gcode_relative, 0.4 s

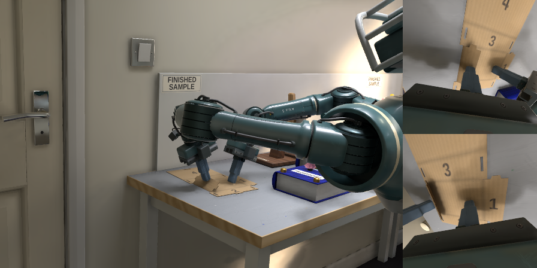R 527 74 15, 1 36 -93, 0 -93 -36, 0. L 543 173 35, -3 -37 -93, -10 -92 37, 0. Base. Camera -401 1024 404, 74 -65 -19, -65 -76 5

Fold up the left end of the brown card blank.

T1 G91 G1 X0.0 Y0.0 Z0.0 A0.0 B0.0 C0.0 S0.4
T2 G91 G1 X-0.2 Y-8.7 Z-15.5 A-3.9 B0.3 C-0.1 S0.4
